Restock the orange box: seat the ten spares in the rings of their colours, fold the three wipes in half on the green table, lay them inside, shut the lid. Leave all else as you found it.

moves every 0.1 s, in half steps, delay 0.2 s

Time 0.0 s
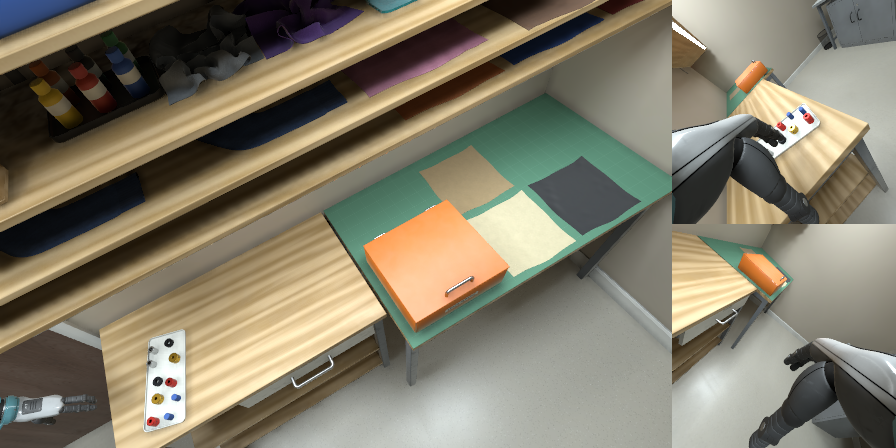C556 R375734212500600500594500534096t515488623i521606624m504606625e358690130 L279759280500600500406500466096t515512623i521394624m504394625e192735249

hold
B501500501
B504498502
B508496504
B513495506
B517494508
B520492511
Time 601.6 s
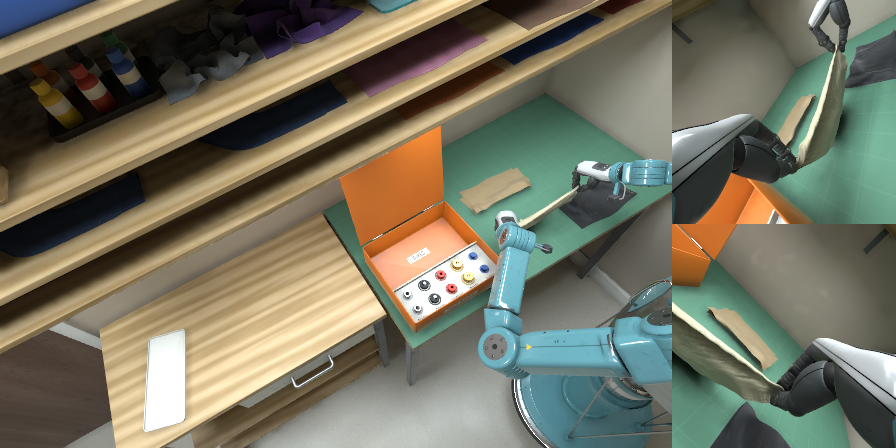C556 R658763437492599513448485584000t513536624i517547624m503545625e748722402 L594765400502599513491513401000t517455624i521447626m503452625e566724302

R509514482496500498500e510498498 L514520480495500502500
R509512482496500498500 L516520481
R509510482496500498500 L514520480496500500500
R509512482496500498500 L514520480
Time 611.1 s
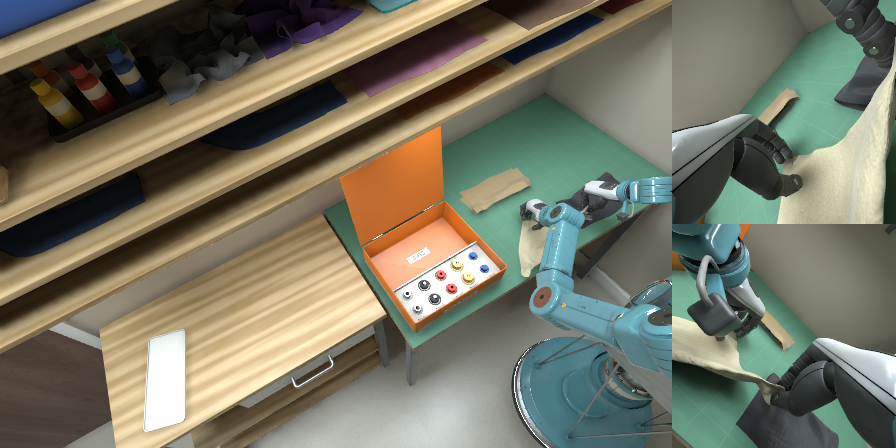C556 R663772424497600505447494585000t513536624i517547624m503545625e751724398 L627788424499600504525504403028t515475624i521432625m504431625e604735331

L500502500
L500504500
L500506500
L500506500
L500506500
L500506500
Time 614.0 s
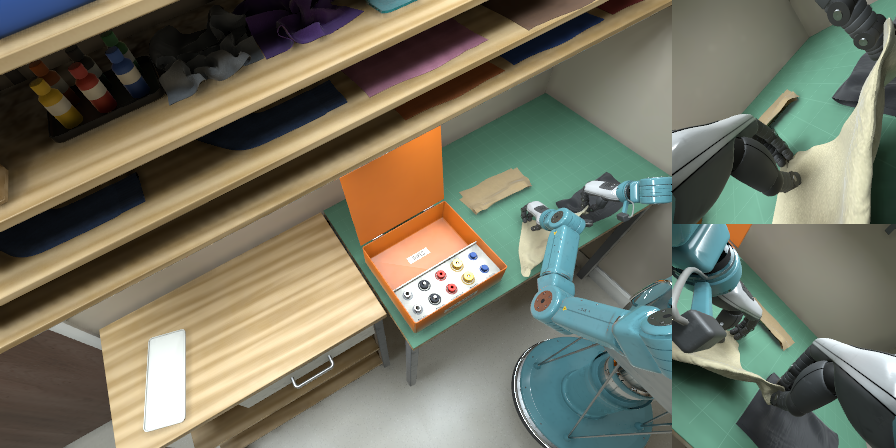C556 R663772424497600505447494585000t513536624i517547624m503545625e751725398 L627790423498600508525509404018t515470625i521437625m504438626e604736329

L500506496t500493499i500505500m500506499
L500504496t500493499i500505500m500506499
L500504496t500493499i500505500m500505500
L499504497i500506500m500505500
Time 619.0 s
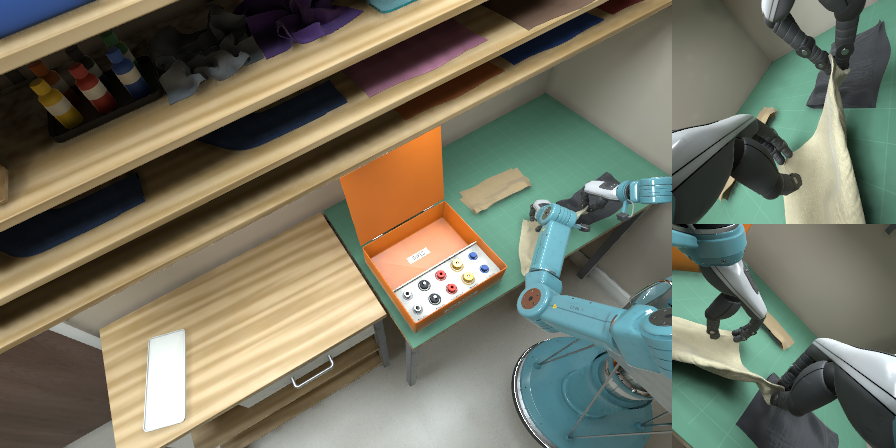C556 R663772424497600505447494585000t513536624i517547624m503545625e751724398 L630786420500600501489501401025t515473624i521433626m504433625e596733330

hold
L500504500
hold
hold
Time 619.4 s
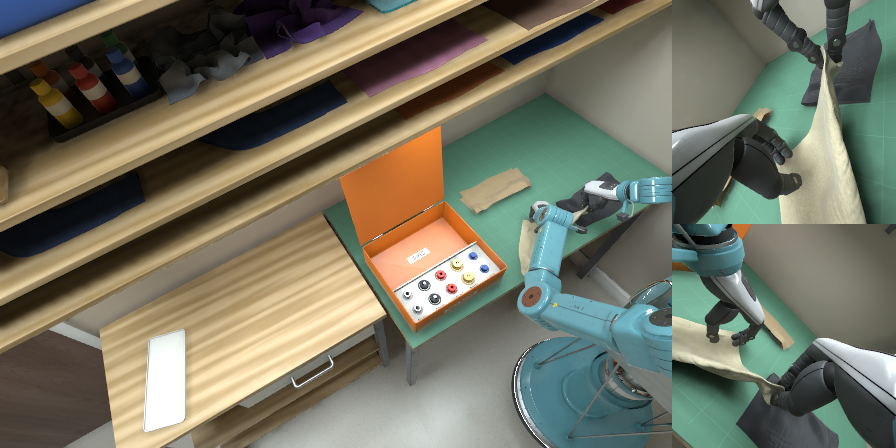C556 R663772424497600505447494585000t513536624i517547624m503545625e751724398 L630788421500600501485501401024t515473624i521434626m504433625e596733331

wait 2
L500504500
L500506500
L500508500
L500508500
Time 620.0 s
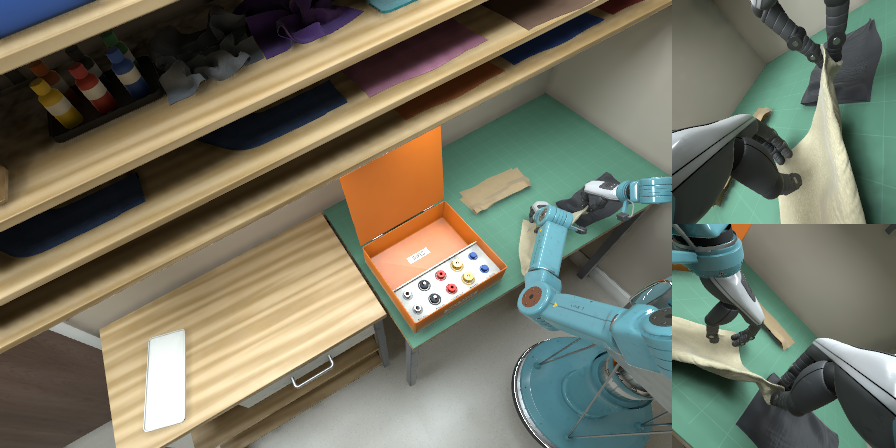C556 R663772424497600505447494585000t513536624i517547624m503545625e751724398 L630789421500600501486501401024t515473624i521434626m504433625e596733331

L500508500
L500508500
L500508500i500499500
L498510499
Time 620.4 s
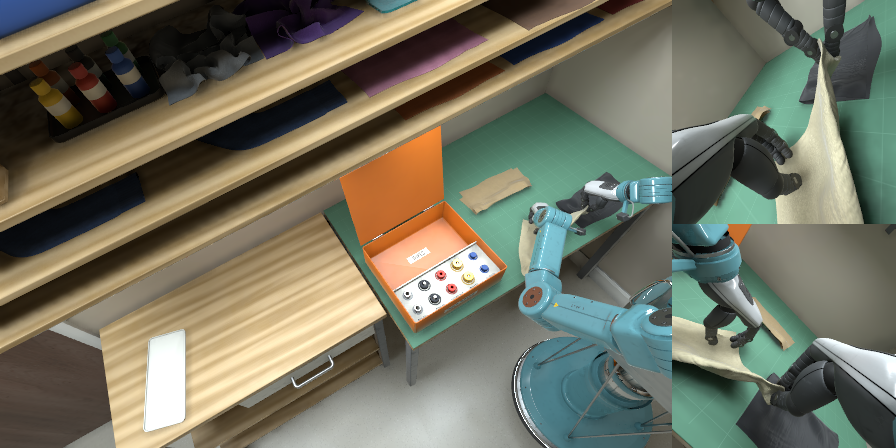C556 R663772424497600505447494585000t513536624i517547624m503545625e751724398 L630790421500600501486501401024t515473624i521434625m504433625e597733331

hold
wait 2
L500508500496500500500i500498500
L500508500495500502500
Lm500498501
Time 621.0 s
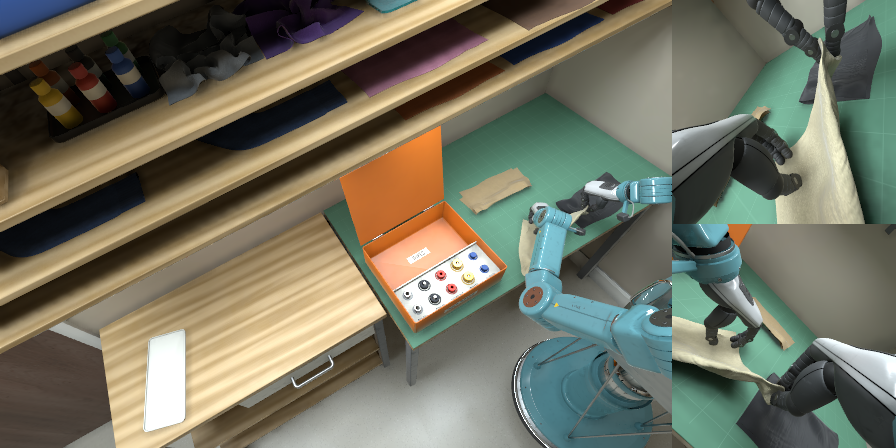C556 R663772424497600505447494585000t513536624i517547624m503545625e751724397 L630790421500600501485501401024t515473624i521434625m504434625e597733331

Li500497501
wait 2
Lt500500501i500497501
L499508497i500496501
Lm499497501
Li500496501
hold
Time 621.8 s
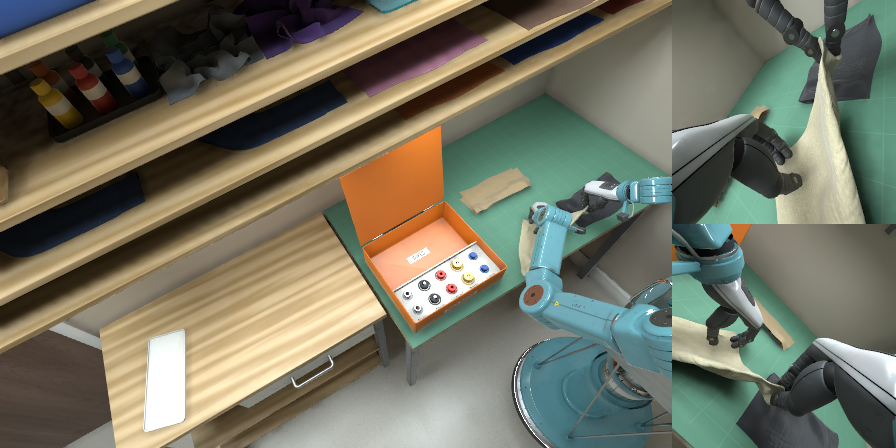C556 R663772424497600505447494585000t513536624i517547624m503545625e751724398 L630790421499600499485499401024t515473625i521433625m504433625e597732332

hold
L498508499500500500500m500498501
Lt500500499
hold
Lt500501499m501498501
hold
Li501497501
hold
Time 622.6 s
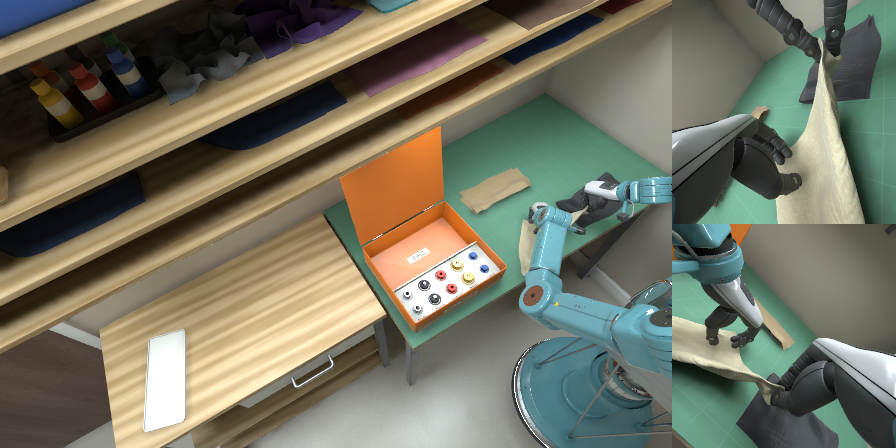C556 R663772424497600505447494585000t513536624i517547624m503545625e751724398 L630790421500600500485500401025t515473624i521433625m504433625e597733331

hold
Lt500497500i500504500m500504500
Li500506500m500505500
Lt500497501i500506500m500505500
Lt500497501i500507500m500506500
Lt500496500i500502499m500505499
Lt500495500m500506500
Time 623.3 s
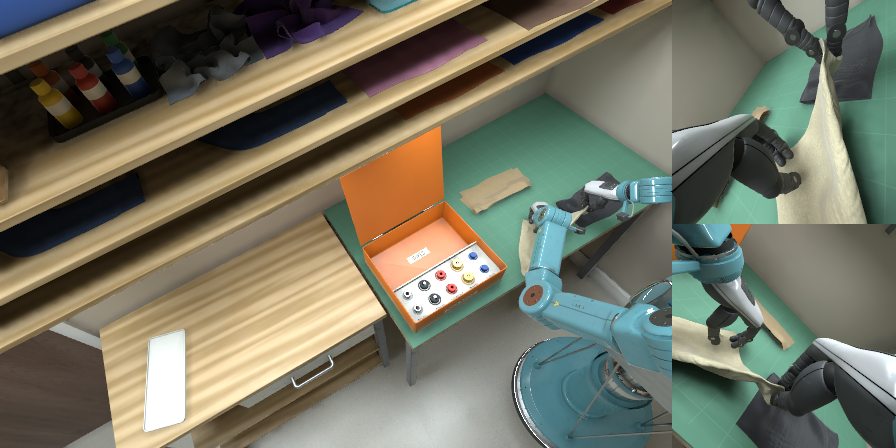C556 R663772424497600505448494585000t513536624i517547624m503545625e751724398 L630790421500600501485501401019t515471624i522436626m505437626e597732331

Lt500494500m500505500
Lm500505500
L500510496t500494500m500505500
Lt500493499m500505500
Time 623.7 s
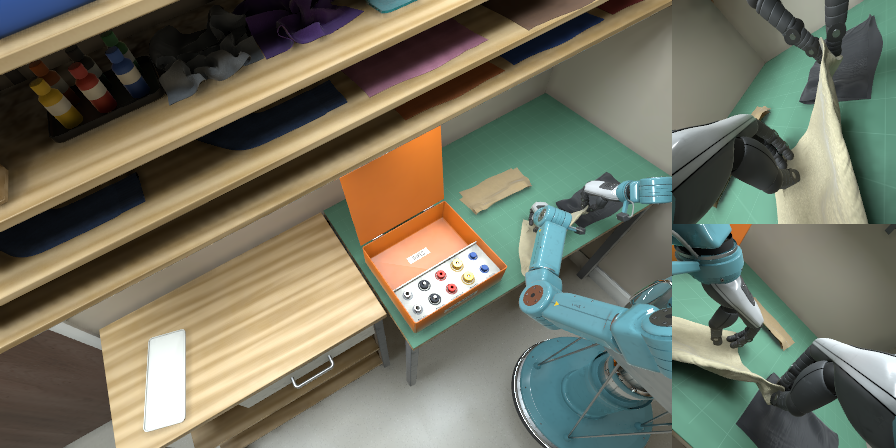C556 R663772424497600505447494585000t513536624i517547624m503545625e751724398 L630790421500600500485500401010t515466625i522438625m505444625e597732331

Lt500493499i500499500m500506499
Lt500495498i499501500m500502499
Lt501489497i499506499m500503498
Lt502484494i499510497m500504497
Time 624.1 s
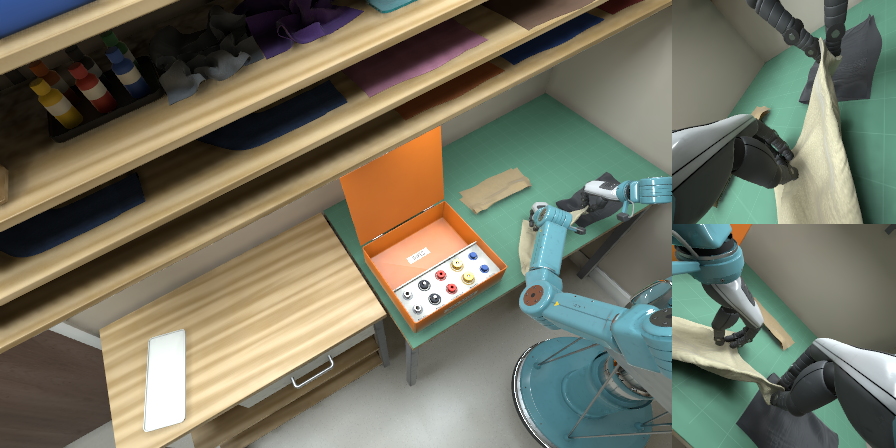C556 R663772424497600505447494585000t513536624i517547624m503545625e751724398 L630790421500600500485500401004t515462625i522438625m504448626e597732331

Lt502485494i500510497
hold
hold
hold
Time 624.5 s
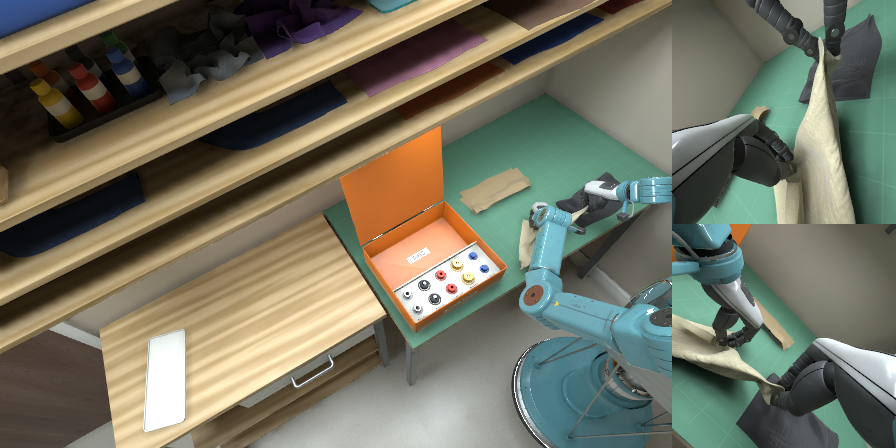C556 R663772424497600505447494585000t513536624i517547624m503545625e751724398 L630790421500600500485500401000t516456623i521442624m504449624e597733331

hold
L499510497
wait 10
L499498497500498500500
L499496493
L500486491500496500500
